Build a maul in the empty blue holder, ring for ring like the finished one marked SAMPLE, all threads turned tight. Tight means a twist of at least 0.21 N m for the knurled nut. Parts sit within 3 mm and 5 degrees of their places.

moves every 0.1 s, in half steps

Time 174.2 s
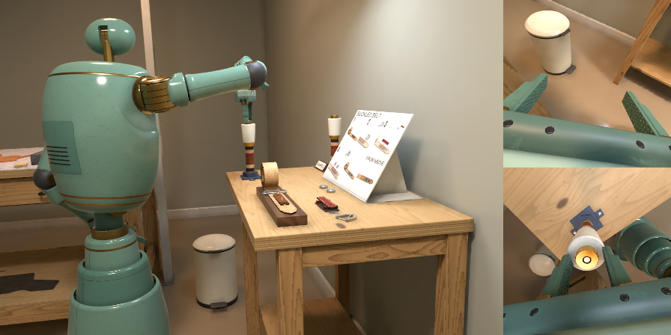C510 R498528668500600500475500403044e505484598 L371653690565554554557512419110e310568620

R501500498500500500475
hold
hold
hold
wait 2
R500500500500522500500
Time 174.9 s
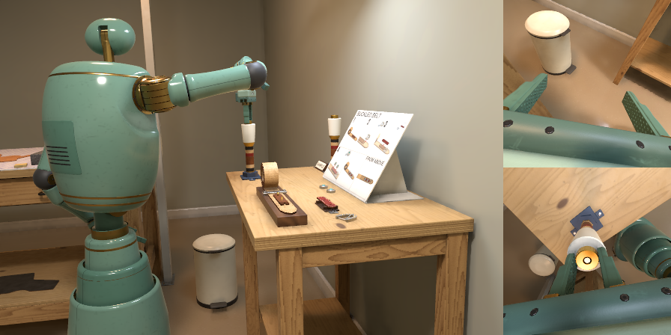C510 R498528668500600500475500403031e505484598 L371653690565554554557512419110e310568620

R500500500500544500500
R498500499500554500500
R498500499500552500500
R500500500500542500500
R500498500500482500500
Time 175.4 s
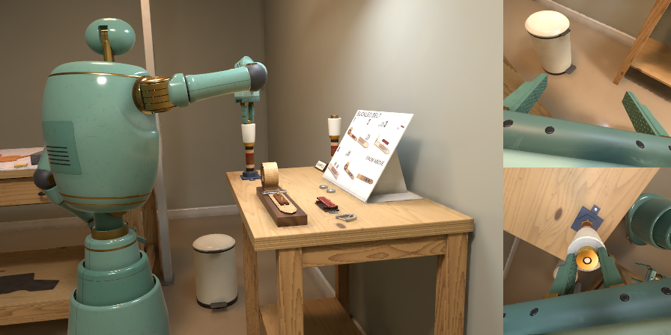C510 R498528668500600500438500421031e505486598 L371653690565554554557512419110e310568620

hold
hold
R498498499500498500500
hold
R498498499500504500500
R498498499500516500500
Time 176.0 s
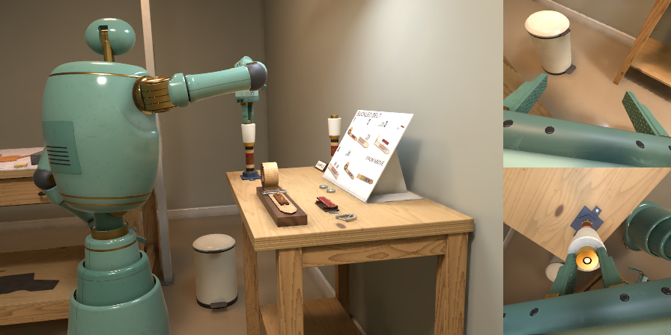C510 R498528668500600500450500413031e505485598 L371653690565554554557512419110e310568620

R500500500500526500500
R500500500500530500500
R498500499500530500500
R498500499500528500500
R500500500500522500500
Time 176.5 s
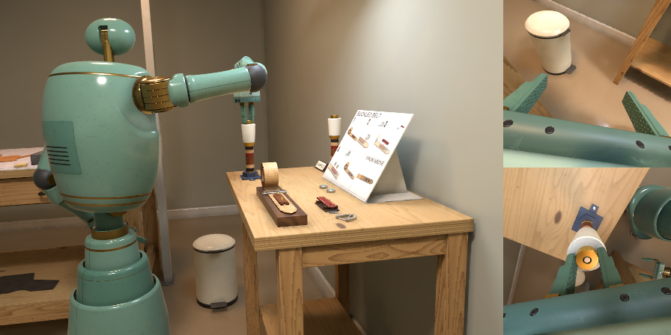C510 R498528668500600500431500428031e505486598 L371653690565554554557512419110e310568620

R500500500500514500500
hold
hold
R501500498500510500500
R501500498500520500500
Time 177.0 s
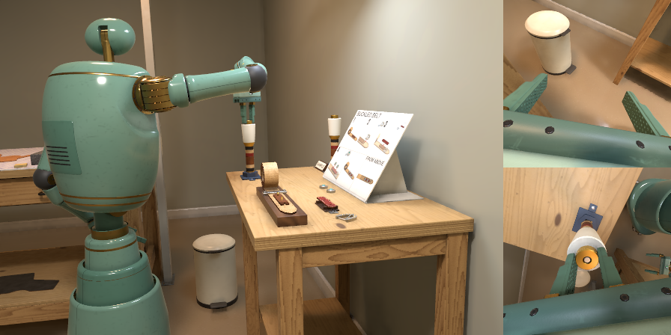C510 R498528668500600500426500432030e505487598 L371653690565554554557512419110e310568620

R500500500500526500500
R500500500500524500500
R498500499500516500500
hold
hold
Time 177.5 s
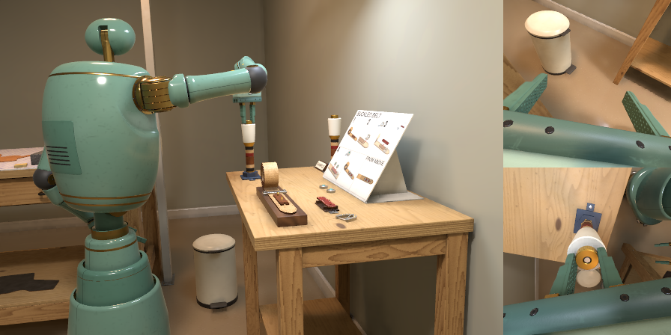C510 R498528668500600500416500445030e506487598 L371653690565554554557512419110e310568620

R500498500500502500522
R500496500
R500494500
R498494499
R498484499
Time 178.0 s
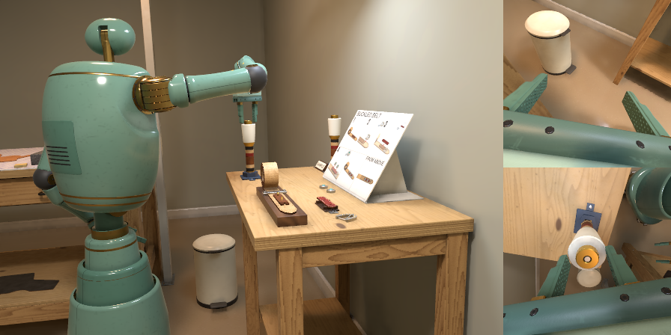C510 R498527668500600500416500446052e505487598 L371653690565554554557512419110e310568620

R499470497
R496448492
R487436484
R475438466
R466452451
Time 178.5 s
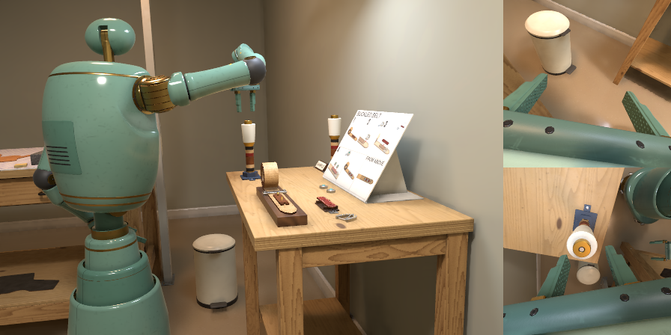C510 R496516666500600500416500446052e505480596 L371653690565554554557512419110e310568620

R461464443
R460470444
R467478456
R477486470
R489494483
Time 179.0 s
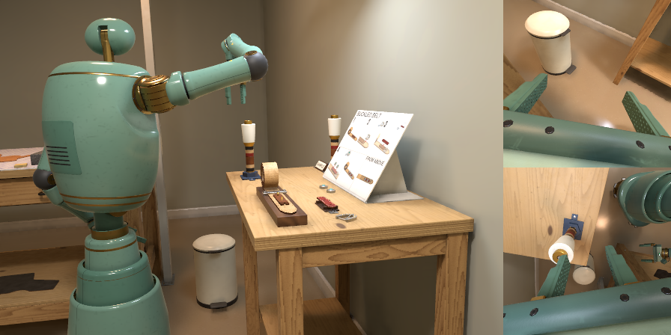C510 R487508653500600500416501446052e506477587 L371652690565554554557512419110e310568620

hold
hold
hold
hold
hold
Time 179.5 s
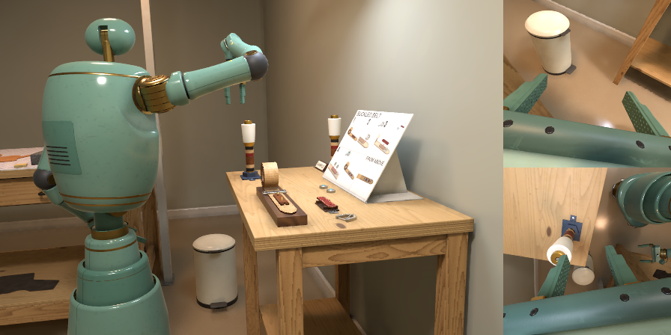C510 R486508652500600500416500446052e506477587 L371653690565554554557512419110e310568620

hold
hold
hold
hold
hold
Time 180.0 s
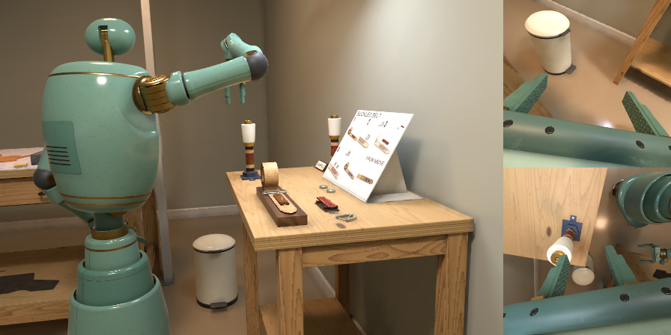C510 R486508652500600500416500446052e506477587 L371653690565554554557512419110e310568620

done
